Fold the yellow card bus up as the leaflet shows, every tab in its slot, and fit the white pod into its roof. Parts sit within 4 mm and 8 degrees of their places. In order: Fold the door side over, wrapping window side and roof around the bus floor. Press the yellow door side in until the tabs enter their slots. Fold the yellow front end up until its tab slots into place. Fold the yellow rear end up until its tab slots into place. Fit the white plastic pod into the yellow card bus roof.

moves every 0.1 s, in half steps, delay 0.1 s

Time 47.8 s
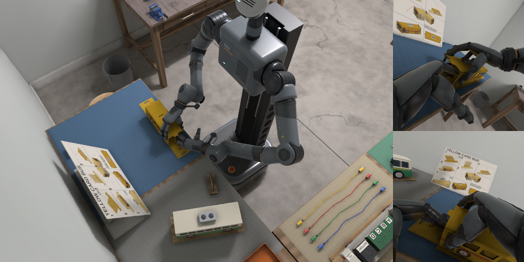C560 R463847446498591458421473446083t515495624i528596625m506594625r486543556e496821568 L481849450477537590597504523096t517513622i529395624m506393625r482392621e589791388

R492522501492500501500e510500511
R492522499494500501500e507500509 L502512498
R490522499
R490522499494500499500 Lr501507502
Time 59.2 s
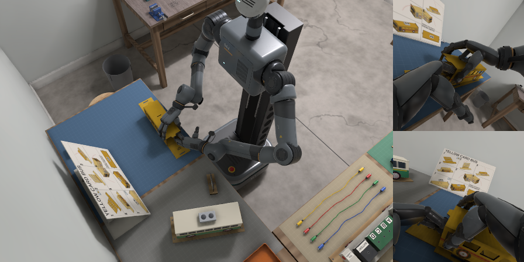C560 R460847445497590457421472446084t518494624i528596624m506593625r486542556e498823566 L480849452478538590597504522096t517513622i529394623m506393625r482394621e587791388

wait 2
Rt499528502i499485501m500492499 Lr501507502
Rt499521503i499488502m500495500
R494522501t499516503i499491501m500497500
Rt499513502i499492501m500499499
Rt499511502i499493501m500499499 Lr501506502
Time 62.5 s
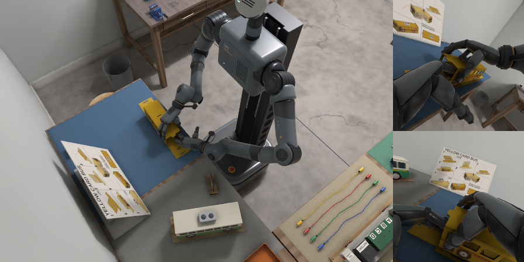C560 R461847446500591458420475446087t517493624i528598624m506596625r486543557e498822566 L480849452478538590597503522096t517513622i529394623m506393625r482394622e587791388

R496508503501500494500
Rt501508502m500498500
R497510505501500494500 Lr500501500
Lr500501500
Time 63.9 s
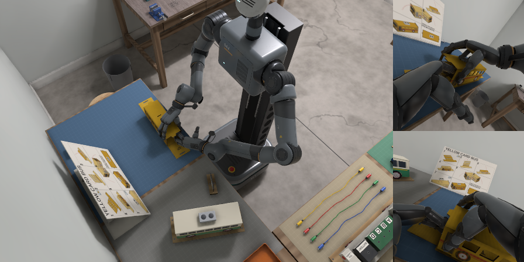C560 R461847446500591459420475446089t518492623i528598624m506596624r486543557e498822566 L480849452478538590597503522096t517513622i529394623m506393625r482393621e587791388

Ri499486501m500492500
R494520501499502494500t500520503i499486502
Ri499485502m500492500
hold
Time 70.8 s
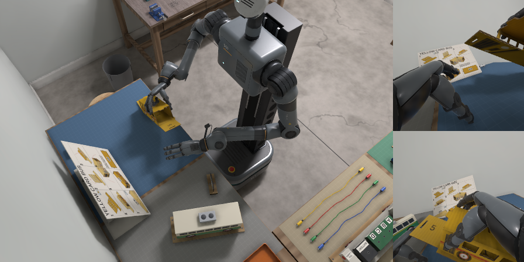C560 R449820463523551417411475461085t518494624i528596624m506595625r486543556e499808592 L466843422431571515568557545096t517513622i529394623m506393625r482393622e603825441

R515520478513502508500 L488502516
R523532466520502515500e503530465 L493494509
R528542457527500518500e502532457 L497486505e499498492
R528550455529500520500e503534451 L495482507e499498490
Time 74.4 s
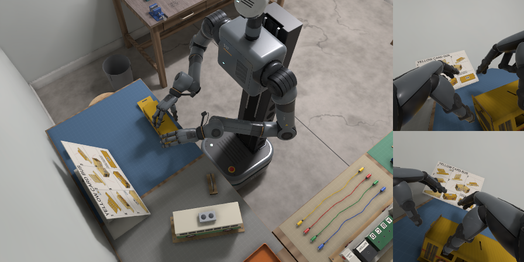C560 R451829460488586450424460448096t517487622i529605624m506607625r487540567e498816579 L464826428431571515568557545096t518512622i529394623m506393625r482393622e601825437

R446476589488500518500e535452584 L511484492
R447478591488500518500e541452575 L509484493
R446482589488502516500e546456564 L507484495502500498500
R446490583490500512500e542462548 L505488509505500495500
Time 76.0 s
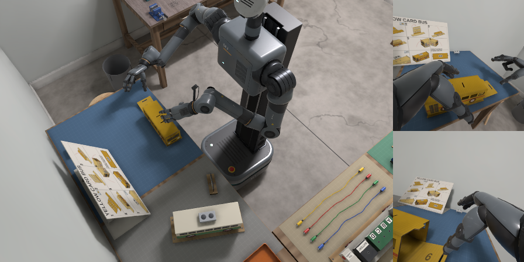C560 R411835509492568427432443454096t517487622i529605624m506607625r487540567e497791605 L463822469461571559583501555096t517513622i529394623m506393625r482393622e584828441

R498502502 Le497498490
L502498500500500500500
L500498500
R500500500
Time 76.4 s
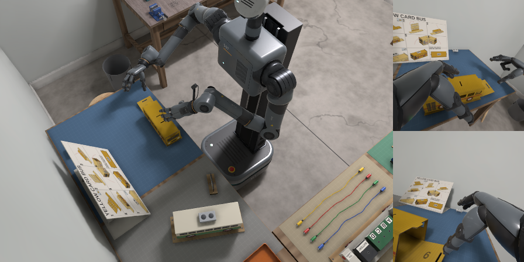C560 R411835509492568427432443454096t517487622i529605624m506607625r487540567e497790605 L463822469461571559584500555096t517513622i529394623m506393625r482393622e583828440

hold
hold
hold
R502498500
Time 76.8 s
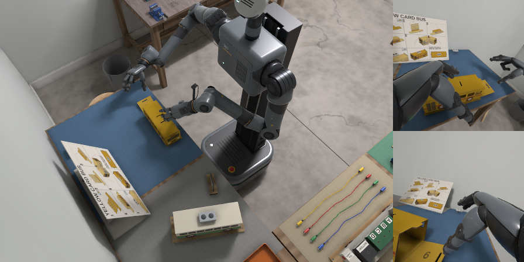C560 R411835509492568427432443454096t517487622i529605624m506607625r487540567e497790604 L463822469461571559584500555096t517513622i529394623m506393625r482393622e583828440

hold
hold
hold
R498514500495496497500 L495508509
R494532503489490492500 L489516520
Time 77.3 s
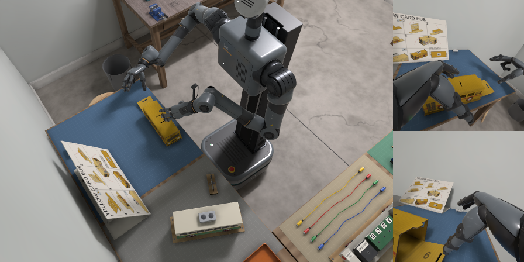C560 R411836509493567426432443454096t517487622i529605624m506607625r487540567e496790604 L463822470461571559584500555096t517513622i529394623m506393625r482393622e583828441

R489550506482486488500 L482526529e486498490
R487562506480484487500 L479532533e483496482
R492562497484486488500 L482536529e489498496
R502550486491492493500 L487532522e492498497
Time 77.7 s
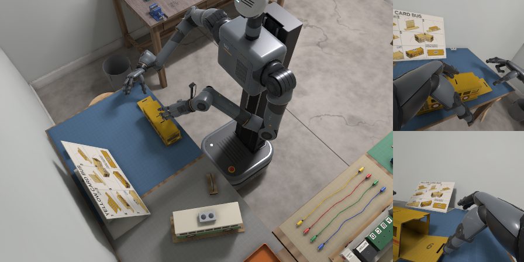C560 R409846509506558419432443455096t517487622i529605624m506607625r487540567e488796597 L459828476461571559584500555096t517513622i529394623m506393625r482393622e580828440

R515526476498498498500 L494524513e497498492
R522502470505504503500 L501518506
R524482470513512508500 L502516502
R520464471520518513500 Lr500501500
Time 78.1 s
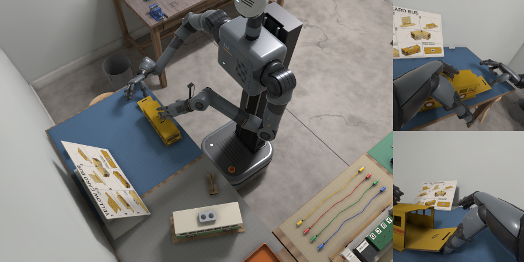C560 R413850504506558419432443454096t517487622i529605624m506607625r487540567e491798596 L458831478460571558584502555096t517513622i529394623m506393625r482392621e580827439

R522458469522520515500
R523462464523522517500 Lr500502500
R525466462525522519500
R526472458525522517500 L500512498
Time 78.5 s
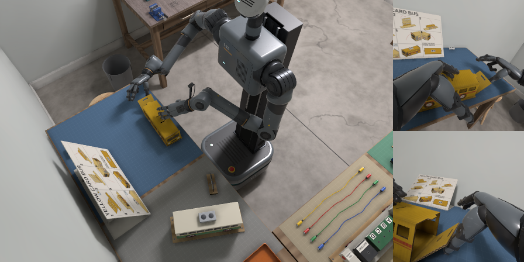C560 R417842498488570430432443454096t516487622i529605624m506607625r487540567e502801599 L458831478460571558584503555096t517513622i529394623m506393625r482392620e580828439

R525480462520520515500 Lr500503501
R523488466516516512500t502501501
R518494473509508507500 Lr500503502
R513498478
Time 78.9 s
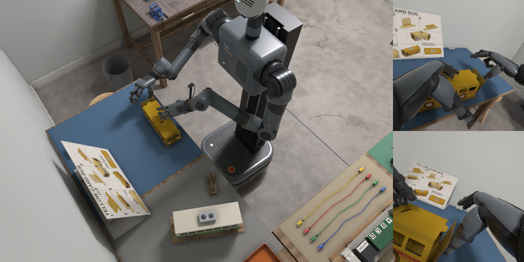C560 R422839490473578443432443454096t517487622i529605624m506607625r487540567e510809594 L458831478460571558584503555096t517513622i529394623m506393625r482392620e580827439

R508500483500502500500 Lr500504502
R504500487
hold
R503502493
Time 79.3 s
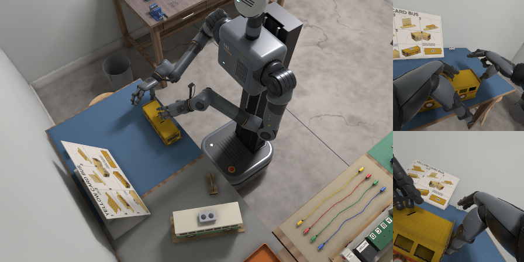C560 R423839488472578445432443454096t514486621i529605624m506607625r487540567e511810592 L458831478460571558584503555096t517513622i529394623m506393625r482392621e580827439

Rt505501501
R501502494t506501501
Rt507501501
Lr500504501
Rt508502501
R500500498 L500508498
R496496503498500498500t508502502 L500502498r500505501
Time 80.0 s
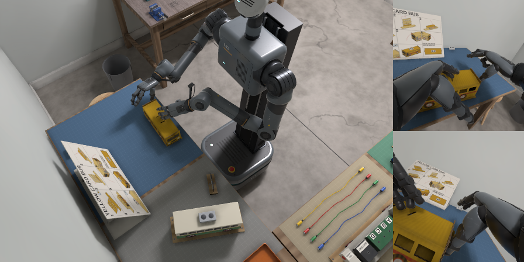C560 R423839488472578445432443454096t515486621i529605624m506607625r487540567e510810592 L458831478459571557583503555096t517513622i529394623m506393625r482392621e580828439

R495488507499498494500t508502501 L501490492
R498474510501498490500 L500476484503500495500
R501458508504498483500t500501501 L498458470499500496500r500499500
R508448499506496475500t495499500e420408548 L498450458497502496500r500497499
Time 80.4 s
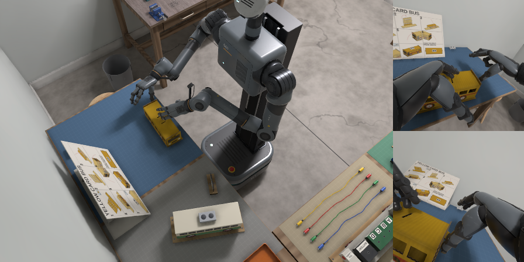C560 R423833490478581445429448452096t523488623i529605624m506607625r487540567e503802598 L458827474461572558583500555096t517513622i529394623m506393625r482397622e578827437

R514448488507496469500 L497452450497500496500r500496499
R515458482507498467500t496499500 L494460448495500497500
R517470477505502467500 L493470451495500497500
R518476473503504467500t499500500 L491478455495500497500
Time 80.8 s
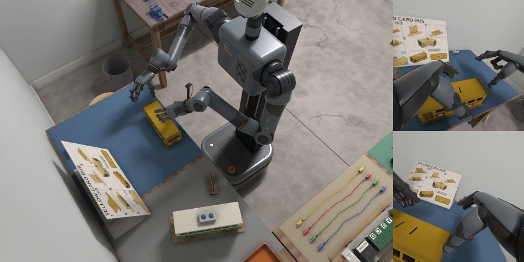C560 R426825487496585448420466450096t518488622i529605624m506607625r487540567e487783604 L457819465463574556584500555096t517513622i529394623m506393625r482393621e573825430

R516482473501504467500 L492484457496500499500
R514484474501504467500 L492486457496500499500
R516484471503506465500 L492484457495500497500
R516484471503506467500 L492484457495500497500
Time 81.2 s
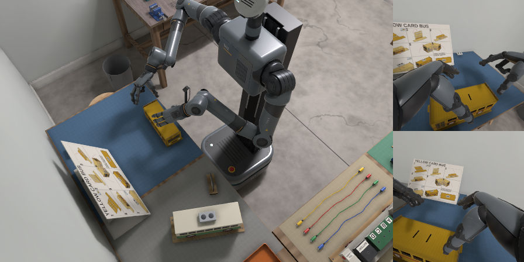C560 R430821481515584448413487453096t517487622i529605624m506607625r487540567e476774600 L455815456464576554584500555096t517513622i529394623m506393625r482393621e570823425

R515486476504504469500 L492486459495500497500
R513486478502504471500 L492486463
R512488482501504478500 L494488471498500498500
R508492489502502486500 L495492481e495492482
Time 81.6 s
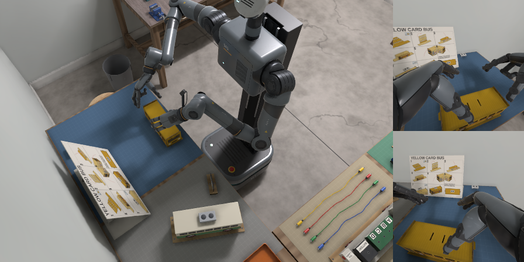C560 R433817476531580448410508457096t517487622i529605624m506607625r487540567e470771597 L453812447466578552584500555096t517513622i529394623m506393625r482393621e568821421

R503496493501500492500 L499496490
R500498498
hold
hold
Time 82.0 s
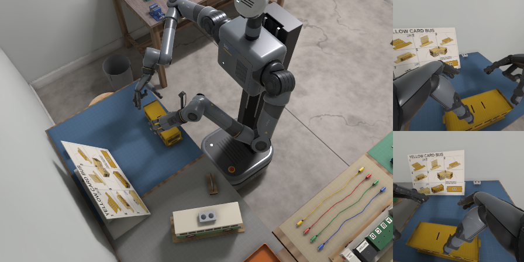C560 R434817475535578449410513458096t517487622i529605624m506607625r487540567e469770596 L453811445467579552584500555096t517513622i529394623m506393625r482393621e568820420

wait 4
R500500502
hold
R500500500
hold
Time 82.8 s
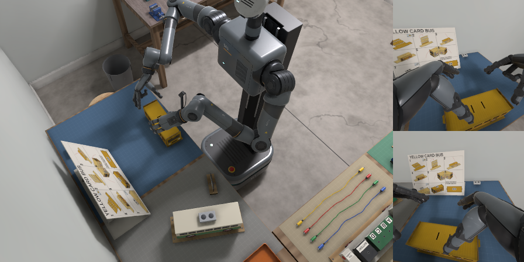C560 R434817475535578449410513458096t517487622i529605624m506607625r487540567e469770596 L453811445466579552584500555096t517513622i529394623m506393625r482393621e568820420

Rm500499500
Rm500483499
Ri500501500m500455487
R500500500i500501500m500443464
Ri500499500m500458456
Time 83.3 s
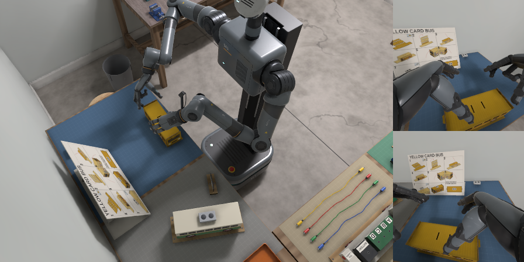C560 R434817475535578449410513458081t517487622i529606623m506564612r487540567e469770596 L453811445466579552584500555096t517513622i529394623m506393625r482393621e568820420

Ri500499500m500480467
hold
Rm500498493
Rm500499495
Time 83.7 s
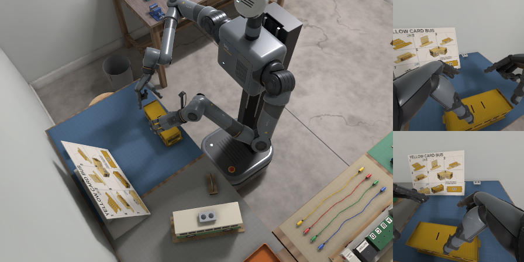C560 R434817475535578449410513458068t517487622i529601625m506544579r487540567e469770596 L453811445466579552584500555096t517513622i529394623m506393625r482393621e568820420

Rm500500496 B504500500
B514500504
B529500510
B542501515
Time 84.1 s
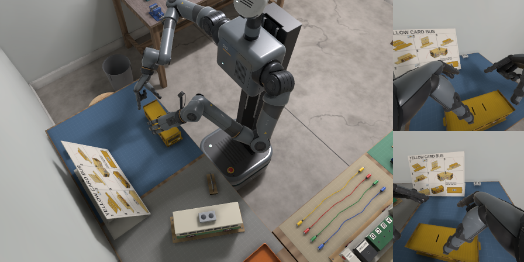C560 R431816471535578449411512457068t517487622i529601625m506544575r487540567e464770591 L450811442465579551583500556096t517513622i529394623m506393625r482393621e564820416

B552501519
B557501520
B558501519
B554501518
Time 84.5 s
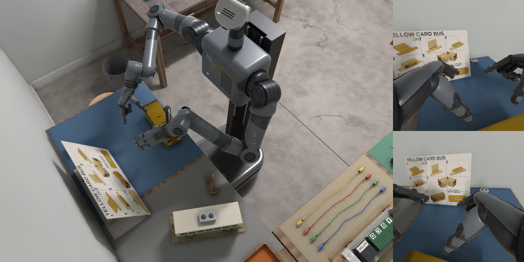C560 R413817448539578451413513452068t517487622i529601625m506544575r487540567e440770571 L434812420463579550580500560096t517513622i529394623m506393625r482393621e550820402

B546501515
B534500510
B518500505
hold
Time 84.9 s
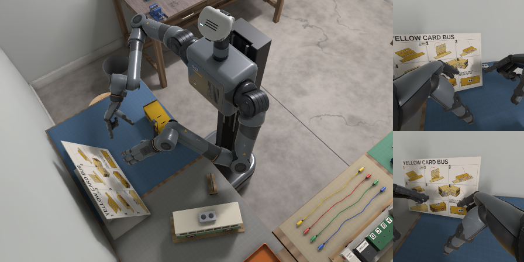C560 R402818433541578453415513449068t517487622i529601625m506544575r487540567e426770558 L424812406462579549578499563096t517513622i529394623m506393625r482393621e542820393

hold
hold
hold
hold
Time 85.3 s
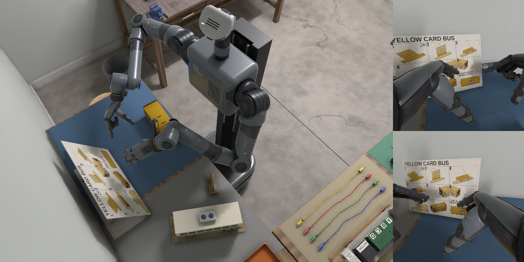C560 R403817434540578452415512449068t517487622i529601625m506544575r487540567e426770558 L425811407461579548578500563096t517513622i529394623m506393625r482393621e542820393

hold
hold
hold
R488500500t500505502i500497500
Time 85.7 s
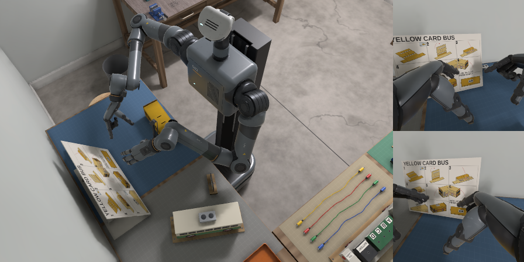C560 R403817434540578452415512449068t517487622i529601625m506544575r487540567e426770558 L425811407461579548578500563096t517513622i529394623m506393625r482393621e542820393

R471500498t499510502i499491500
R451500499500502500500t499511501i499491499
R435500499t500511500
R417500500500502500500t500510500i499494499
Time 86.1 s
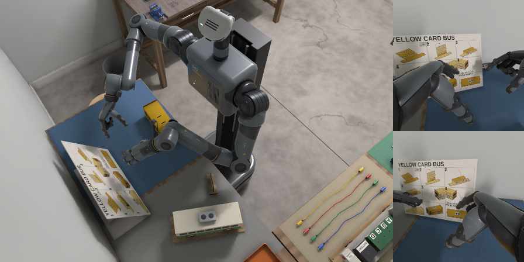C560 R394817434540578452415513449051t517499624i528590625m506544575r487540567e424769556 L425811407461579548578500563096t517513622i529394623m506393625r482393621e542820393

R405500500500504500500t500511500
R399500499500504502500t500506500i500494500
R399500499500504502500t500504500i500495500
R397500501500504502500t501500500i500499500
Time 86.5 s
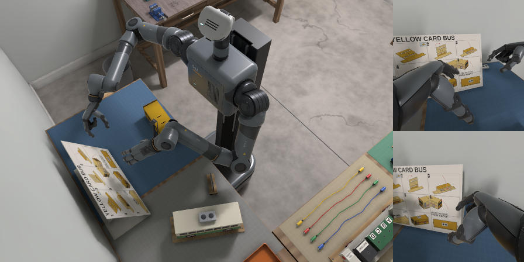C560 R370817434539578451414513451039t517508624i527583625m506544575r487540567e419771549 L425811407461579548578500563096t517513622i529394623m506393625r482393621e542820393

R399500501500504502500t500506500i499494500m500500499r500501498
R403506500500504502500t500502500i500499500m500499500r500501500
R411516499t500504500i500493500m500500499r500500499
R421530500500504502500t500499500i500501500m500500501r500500501
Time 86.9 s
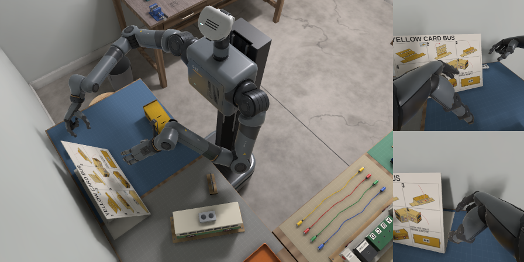C560 R350819435538578450413512452033t517512624i526579625m506544574r487540566e414776539 L425811407461579548578500563096t517513622i529394623m506393625r482393621e542820393

R431542500
R439554501
R445562500
R447568500500504502500i500501500
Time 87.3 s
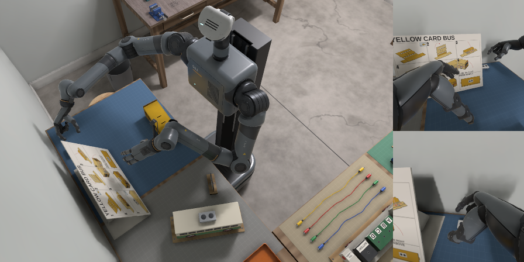C560 R339829435538578450413512453035t517511624i527581625m506544575r487541567e412781526 L425811407461579548578500563096t517513622i529394623m506393625r482393621e542820393

R449568499
R454560501
R460550500
R470536500502502502500
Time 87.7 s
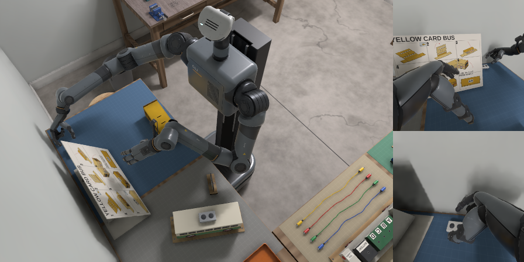C560 R329842435538577449412512453036t517511624i527582625m506544575r487541567e411784510 L425811407461579548578500563096t517513622i529394623m506393625r482393621e542820393

R482524501
R492512501
hold
hold
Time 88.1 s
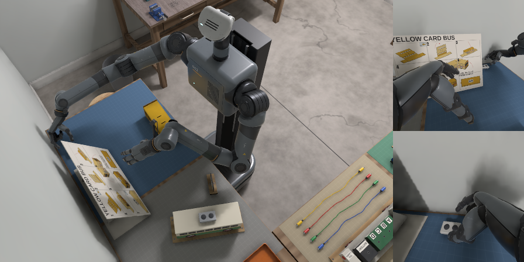C560 R327846435537578450412512454036t517511624i527582625m506544575r487541567e410783503 L425811407461579548578500563096t517513622i529394623m506393625r482393621e542820393

hold
R504510499
R508522499t500502500i500497500
R512532496t500503500m500500499r500500499
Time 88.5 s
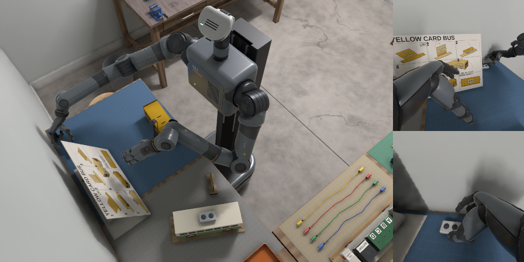C560 R328848435537578450412512454035t517511624i527582625m506544575r487541567e411784503 L425811407461579548578500563096t517513622i529394623m506393625r482393621e542820393

R513534494t500508499i499492499m500500497r500500498
R513530490t500501500i500499500m500500499r500499500
R508524489t500506500i499494500m500500499r500500499
R506518489t500498500i500503500m500500502r500500501
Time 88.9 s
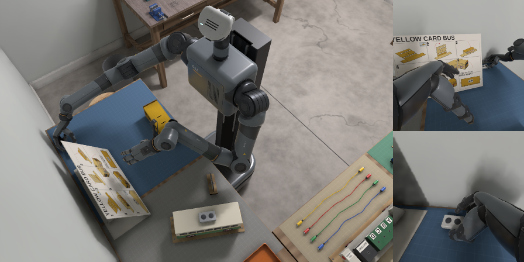C560 R330855433537578450412512454028t517515623i526577625m506544574r487540566e412786500 L425811407461579548578500563096t517513622i529394623m506393625r482393621e542820393

R505514493i500502500
hold
hold
hold
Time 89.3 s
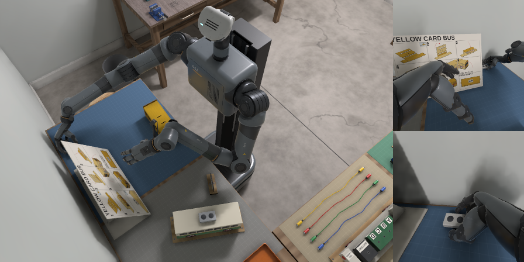C560 R331856432537578450412512454031t517514623i526579625m506544575r487540567e413786498 L425811407461579548578500563096t517513622i529394623m506393625r482393621e542820393

hold
Rt500503500i500497500
Rt500509500i499492500
Rt500512500i499488500
Rt500511500i499488500
Rt500501500i500498500
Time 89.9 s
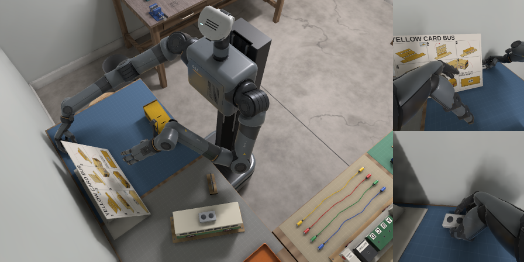C560 R331856432537578450412512454018t517522624i526570625m506544575r487540567e413786498 L425811407461579548578500563096t517513622i529394623m506393625r482393621e542820393

Rt501509498i499490497m500500498r500500498
Rt502519495i498481493m500500497r500500497
Rt503524493i498477492
Rm500500497r500500497
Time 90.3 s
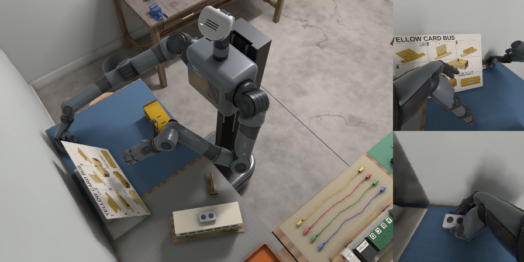C560 R331856432537578450412512454016t516523623i525568624m506544573r487540564e413786498 L425811407461579548578500563096t517513622i529394623m506393625r482393621e542820393

Rt504526492i498476491m500500497r500500497
Rm500500497
Rt505525493m500500497r500500497
hold
Rm500500497r500500497
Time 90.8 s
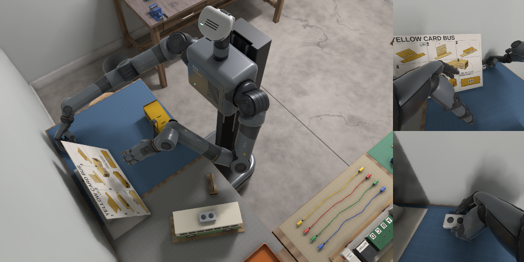C560 R331856432537578450412512454016t515524623i525568624m506544568r487540560e413786498 L425811407461579548578500563096t517513622i529394623m506393625r482393621e542820393

hold
Rm500500497r500501498
hold
R500496500
R500486500t506525492m500501498r500501499
R500462500
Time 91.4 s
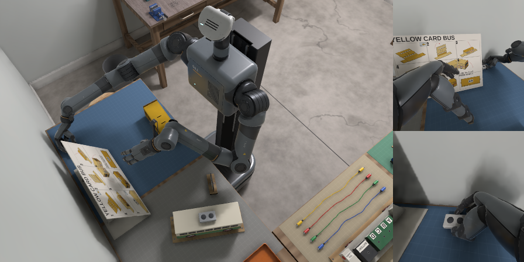C560 R331856432537578450412512454016t515524623i525568624m506544565r487541557e412787500 L425811407461579548578500563096t517513622i529394623m506393625r482393621e542820393

R502436500
R504414499e489480564
R504402501e486468559
R508398501
